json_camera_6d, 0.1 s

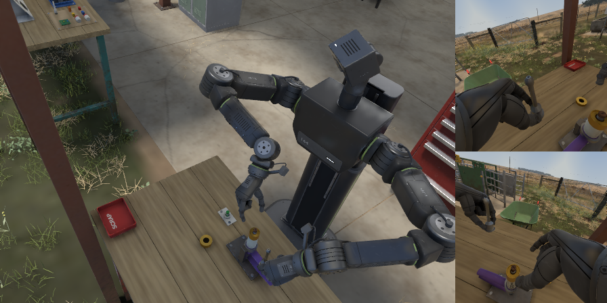R 75 188 1055, 18 91 38, -84 35 -42, 36, tips 13 6 104, 13 72 105, 6 36 62, -9 34 56, -18 33 50. L 102 310 957, -27 27 92, 90 -25 34, 7, tips 13 -25 105, 13 -52 105, 6 -38 53, -9 -36 47, -18 -35 43. Base. Camera 1930, 9 -67 -73
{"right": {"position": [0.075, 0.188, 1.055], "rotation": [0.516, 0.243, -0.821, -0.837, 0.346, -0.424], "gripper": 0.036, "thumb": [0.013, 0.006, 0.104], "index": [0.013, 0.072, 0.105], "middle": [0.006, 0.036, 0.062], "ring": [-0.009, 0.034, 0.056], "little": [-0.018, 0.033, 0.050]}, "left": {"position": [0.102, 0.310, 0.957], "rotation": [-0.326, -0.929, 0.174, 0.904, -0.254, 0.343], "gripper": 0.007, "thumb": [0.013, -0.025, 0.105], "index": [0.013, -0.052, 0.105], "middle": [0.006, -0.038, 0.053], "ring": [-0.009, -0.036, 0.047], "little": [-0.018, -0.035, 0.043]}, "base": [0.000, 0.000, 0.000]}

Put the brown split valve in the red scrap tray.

{"right": {"position": [0.075, 0.196, 1.059], "rotation": [0.516, 0.243, -0.821, -0.837, 0.346, -0.424], "gripper": 0.031, "thumb": [0.013, 0.011, 0.104], "index": [0.013, 0.067, 0.105], "middle": [0.006, 0.036, 0.062], "ring": [-0.009, 0.034, 0.056], "little": [-0.018, 0.033, 0.050]}, "left": {"position": [0.102, 0.310, 0.956], "rotation": [-0.327, -0.929, 0.173, 0.904, -0.254, 0.343], "gripper": 0.000, "thumb": [0.014, -0.037, 0.101], "index": [0.015, -0.041, 0.101], "middle": [0.005, -0.037, 0.054], "ring": [-0.009, -0.035, 0.047], "little": [-0.018, -0.034, 0.043]}, "base": [0.000, 0.000, 0.000]}
